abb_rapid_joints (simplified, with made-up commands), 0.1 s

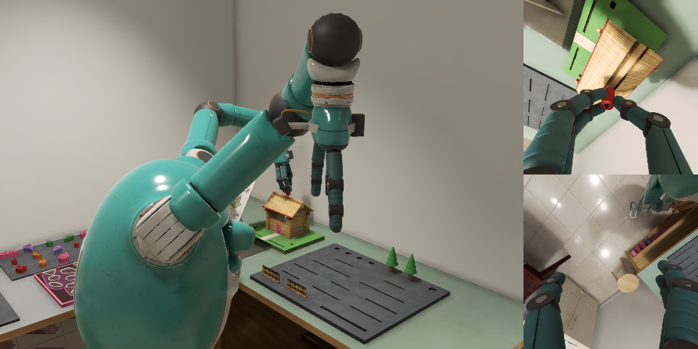R joints 143 16 84 86 49 115 3, 307 -437 525, 0 0 -100, 0 100 0, 126, tips 0 -75 146, 12 74 147, -12 74 147. L joints 68 115 -87 70 -44 70 30, 314 690 188, 20 -17 -96, 37 93 -8, 7, tips 0 11 145, 12 -13 147, -12 -14 146. Torso joints 473. Base. Camera 200 -1184 789, 1 96 -28, 100 -1 0
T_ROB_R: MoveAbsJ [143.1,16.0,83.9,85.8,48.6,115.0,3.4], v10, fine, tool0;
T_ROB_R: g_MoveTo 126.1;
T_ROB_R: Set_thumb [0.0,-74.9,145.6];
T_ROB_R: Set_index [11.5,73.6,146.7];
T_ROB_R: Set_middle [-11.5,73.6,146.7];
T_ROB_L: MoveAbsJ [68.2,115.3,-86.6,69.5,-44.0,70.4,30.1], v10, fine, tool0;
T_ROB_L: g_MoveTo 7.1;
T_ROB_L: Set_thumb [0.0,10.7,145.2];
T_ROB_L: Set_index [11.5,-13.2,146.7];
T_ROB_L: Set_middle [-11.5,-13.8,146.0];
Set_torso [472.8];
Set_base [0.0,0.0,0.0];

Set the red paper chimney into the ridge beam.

T_ROB_L: MoveAbsJ [67.7,115.0,-87.2,69.5,-43.3,69.5,29.5], v40, fine, tool0;
T_ROB_L: g_MoveTo 0.0;
T_ROB_L: Set_thumb [0.0,3.0,141.5];
T_ROB_L: Set_index [11.5,-4.2,142.7];
T_ROB_L: Set_middle [-11.5,-8.0,143.9];
Set_base [0.1,0.0,0.0];
